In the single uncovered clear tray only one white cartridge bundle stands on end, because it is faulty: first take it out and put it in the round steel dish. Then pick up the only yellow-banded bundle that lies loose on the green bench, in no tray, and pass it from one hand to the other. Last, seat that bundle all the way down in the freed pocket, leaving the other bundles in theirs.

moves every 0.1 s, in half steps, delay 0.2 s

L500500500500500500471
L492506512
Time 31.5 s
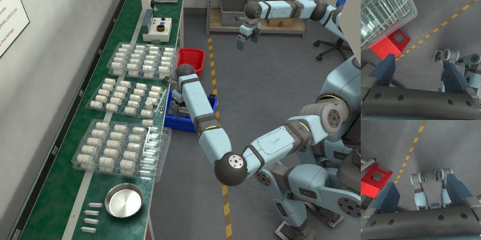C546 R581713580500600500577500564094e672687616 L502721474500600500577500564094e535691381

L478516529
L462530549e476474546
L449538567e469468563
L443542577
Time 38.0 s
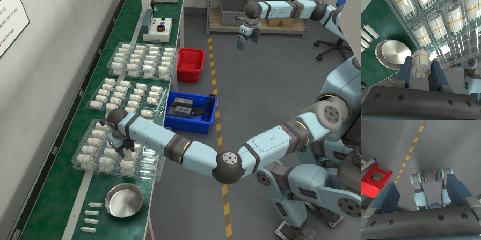C546 R581713580500600500577500564094e673687616 L444735429500600501577500564035e533694384

L493554415
L493552422
L495542441
L497528459
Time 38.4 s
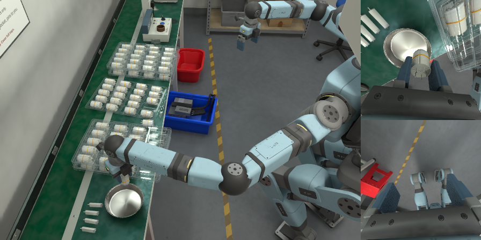C546 R581713580500600500577500564094e673687616 L443747409500600501577500564035e537699377

L497512479
hold
hold
hold
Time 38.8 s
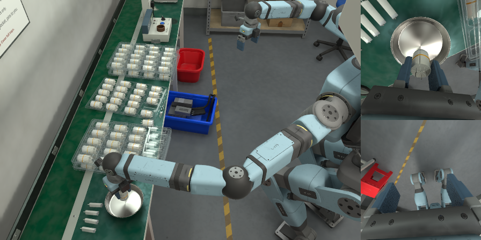C546 R581713580500600500577500564094e673687616 L442754399500600501577500564035e539700376

hold
hold
L501500503
hold
hold
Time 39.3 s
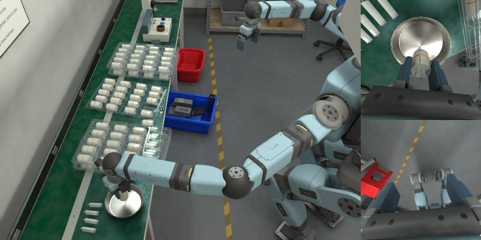C546 R581713580500600500577500564094e672687616 L442754399500600500577500564035e539700376

L500502500
L500514500
L498528499498500499500
L499540497
L501542498
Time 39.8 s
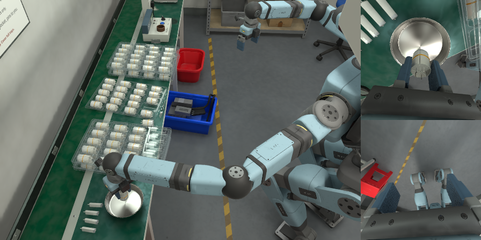C546 R581713580500600500577500564094e673687616 L442755400500600500577500564035e539700376

L501534498
L501524498
L500514500
hold
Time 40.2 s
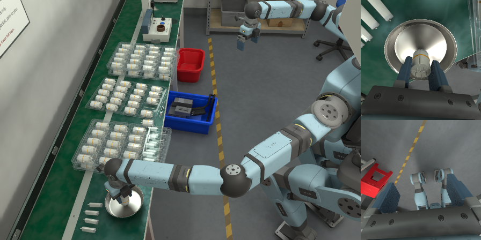C546 R581713580500600500577500564094e673687616 L442764399500600500577500564035e538700377

hold
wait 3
L501500498
hold
hold
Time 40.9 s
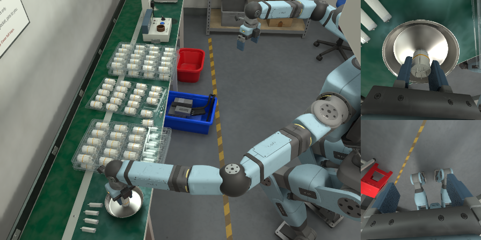C546 R581713580500600500577500564094e673687616 L442765399500600500577500564035e537700378

hold
L498500499500500500530
hold
L500500500
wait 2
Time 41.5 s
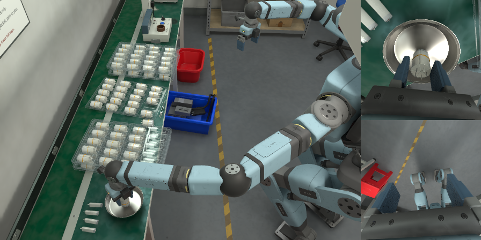C546 R581713580500600500577500564094e672687616 L442765399500600500577500564054e537700378

hold
L500488500
L500464500
L505442513501500503500
L512430535503498507500
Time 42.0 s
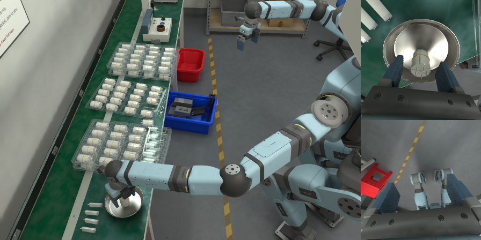C546 R581713580500600500577500564094e672687616 L442764399500600500577500564065e538700377

L520440560505496511500
L527464584508494513500
L531482596510494514500
L532486599510494517500
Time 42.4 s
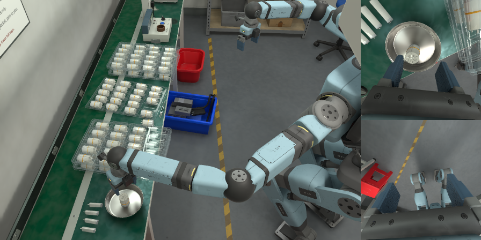C546 R581713580500600500577500564094e673687616 L444751407495600502576503565065e541701373

L533486600510494517500
L535486601511494515500
L533486600511494515500
L533486600510496517500
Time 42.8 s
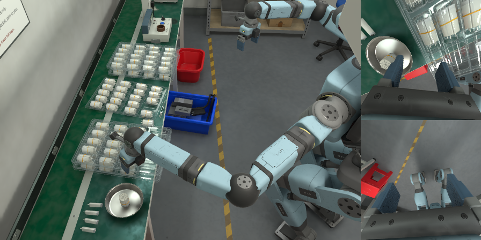C546 R581713580500600500577500564094e672687616 L451747428482598508572507569065e543703370

L533486600510496517500
L533486600511494515500
L532486599511494515500
L530488601510494517500
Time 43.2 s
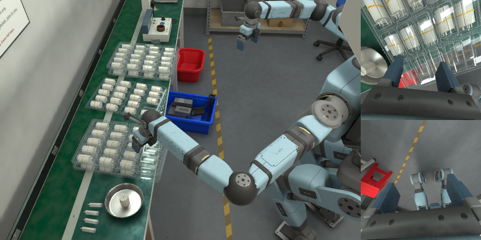C546 R581713580500600500577500564094e672687616 L459744451469594515568511573065e542702372

L530490601509494518500
Re501500498 L529494602512494518500e472478541
L528496601512494518500
L528494601511494520500
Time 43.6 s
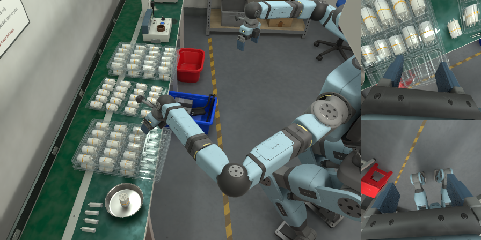C546 R581713580500600500577500564094e672687616 L465741473457588520562514577065e537699378

L528500601511492520500
L525500602513492521500
L528502601513494521500
L528502601512494518500e468482582
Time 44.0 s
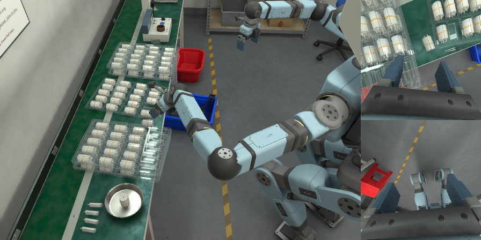C546 R581713580500600500577500564094e672687616 L471740496443579524555515582065e530694390

L525502602514492519500e470482591
L523504601513492521500e473486596
L523506601513494521500e477494601
L525504602513494521500e482500609
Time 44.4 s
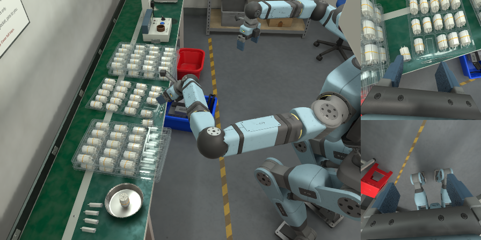C546 R581713580500600500577500564094e672687616 L477740518430566527548515586065e522690409

L526506600513492521500e487502607
L523508601511492522500e493512614
L523510601511492522500e499514615
L524510599514492522500e505518613
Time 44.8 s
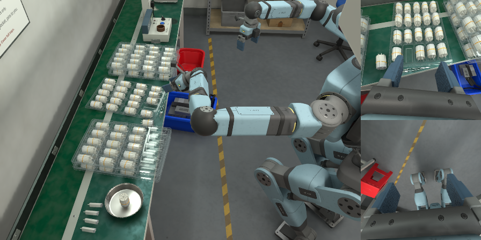C546 R581713580500600500577500564094e672687616 L483742541419552528541514590065e518689432

L523510601514492522500e513522616
L523512601511492522500e520526616
L523510601511494522500e529524614
L522512600514494522500e536530614
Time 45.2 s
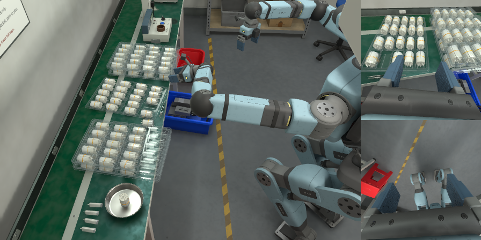C546 R581713580500600500577500564094e673687617 L488744564410535527532511594065e519693458

L522512600513492523500e543536611
L523512598511492522500e554538612
L522514595511492522500e562542608
L521514594513492521500
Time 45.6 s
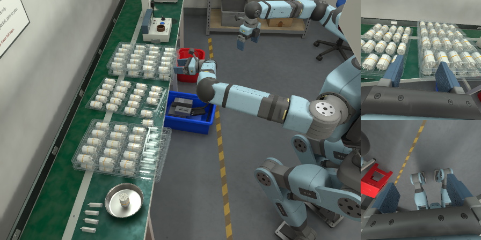C546 R581713580500600500577500564094e672687616 L492747586404516524525507597065e527700484

L520514581510494517500
L513508559507494515500
L506504533503496509500
L501502513
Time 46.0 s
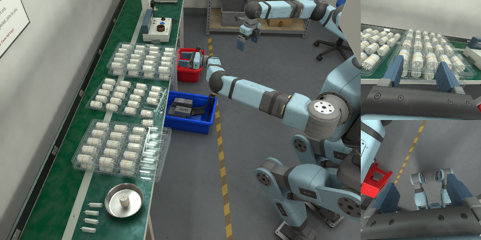C546 R581713580500600500577500564094e672687616 L497750606402499519519501598065e542710506

L497500501500500500500
L498500499
hold
R500504500 L498502499
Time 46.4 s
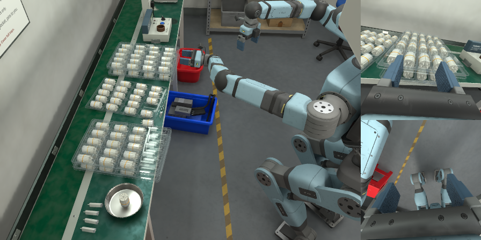C546 R581713580500600500577500564094e673687617 L498750611402495517517500599065e547713511

R500512500e500514500 L498512499e500508500
R500526500e500528500 L500526500e499522502
R499538502e500538500 L499540502e500536500
R499548502e500544500 L499548502e500544500
R500552500e500548500 L500552500e502550501
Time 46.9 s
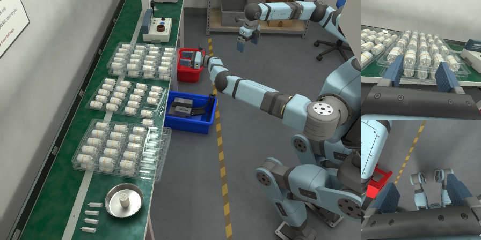C546 R582716580500600500577500564094e673690617 L498753611402495517517500599065e547716511

R501550498e500548500 L500550500e500548500
R500546500e500544500 L498546499e500544500
R500542500e500542500 L500542500e498542499
R500542500e500544500 L500542500e498544499
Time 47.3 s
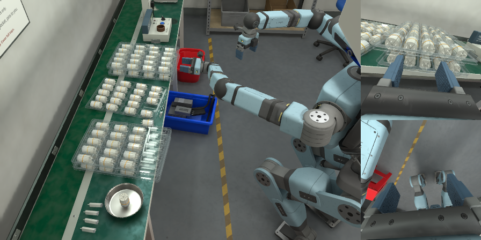C546 R581727580500600500577500564094e673700617 L498765611402495517517500599065e548727512

R500544500e500544500 L500544500e498544499
R500542500e500544500 L500544500e498542499
R500544500e500544500 L500544500e498544499
R500544500e500544500 L500542500e498544499
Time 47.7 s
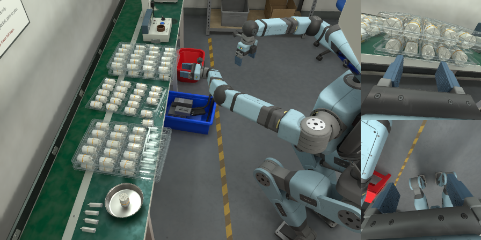C546 R581737580500600500577500564094e673710617 L498774611402495517517500599065e548736512

R500538500e500540500 L500538500e497540498
R500526500e498532499 L500526500e497530498
R500512500e498518499 L500512500
hold
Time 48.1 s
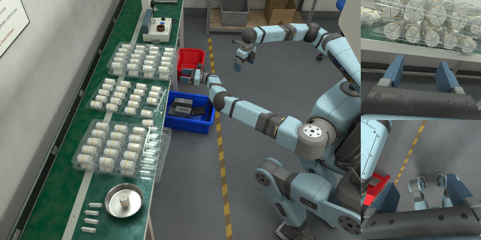C546 R581747580500600500577500564094e673720617 L498784611402495517517500599065e548746512

hold
hold
hold
L484500509500498500520
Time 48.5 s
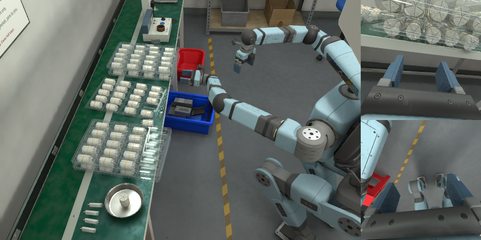C546 R581748580500600500577500564094e672722616 L498785611402495517517500599065e547748511

L469500520
L462500527500496500500
L462500527500496500500
L466500525500496500500
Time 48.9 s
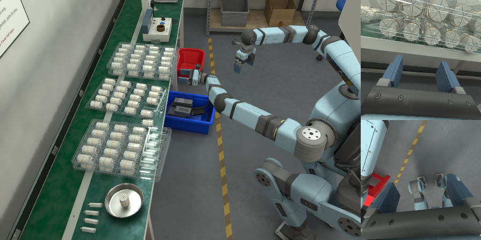C546 R581748580500600500577500564094e672722616 L495785613401495516516500599077e550750514

L471502521500496500500
L484500513
hold
hold
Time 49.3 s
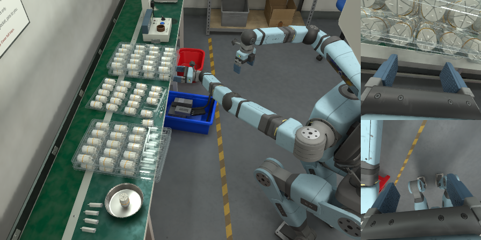C546 R581748580500600500577500564094e672722616 L487785619401494513513500599085e563756523

R500500500 L500500500
hold
L498496499
L500490500
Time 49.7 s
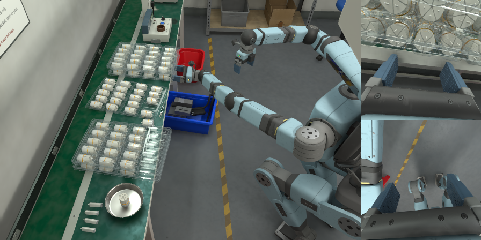C546 R581748580500600500577500564094e672722616 L486785619401495513513500599085e564757524

L500488500
L500490500
L500490500
hold
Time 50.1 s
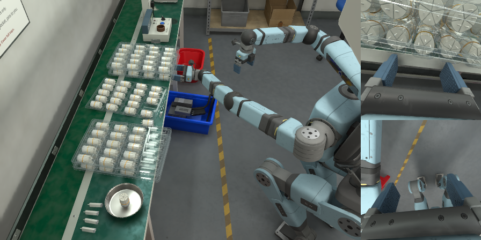C546 R581748580500600500577500564094e672722616 L486784619401495513513500599085e563756523

hold
hold
L511496498
L522496496
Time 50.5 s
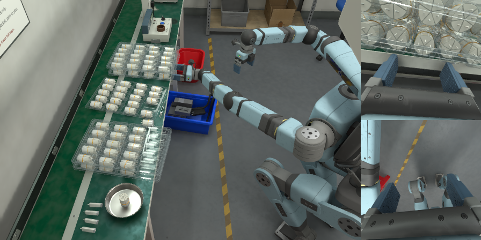C546 R581748580500600500577500564094e672722616 L486783619401495513513500599085e562755523

L525496495
L527496496
L527498496e488482492
L525502495
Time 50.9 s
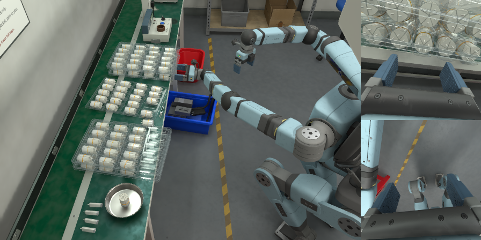C546 R581748580500600500577500564094e672722616 L491782619401495513513500599085e559753521

L525500495
L522500496
L512500496
hold
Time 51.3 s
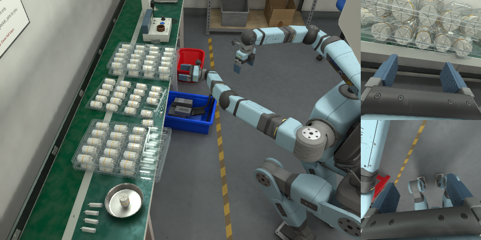C546 R581748580500600500577500564094e672722616 L497782618401494513513500599085e556750519

hold
hold
L500502500500506500460
L499506502500512500460
L497506501500514500460
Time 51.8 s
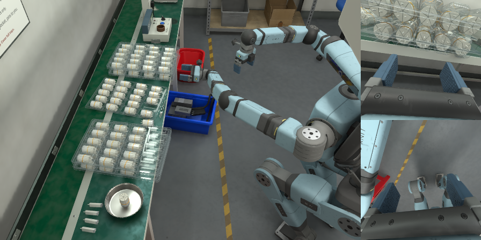C546 R581748580500600500577500564094e672722616 L497782617401494513513500599085e555750518

L499506502500514500460
L497504501500514500468
L499506502500514500500
L498506499500514500500
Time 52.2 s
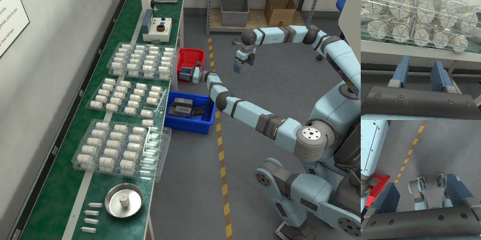C546 R581748580500600500577500564094e672722617 L497783617403494522522500598045e551748515

L497506501500514500500
L490504500500514500500
L483504503500512500500
L469502506
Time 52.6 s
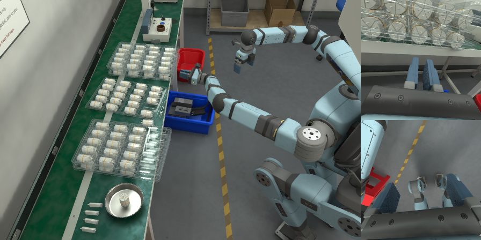C546 R581748580500600500577500564094e672722616 L497784617406494532532500595013e547747511

L459500506500502500500
L464494507e507500507
L475490505e505494506
L489484505
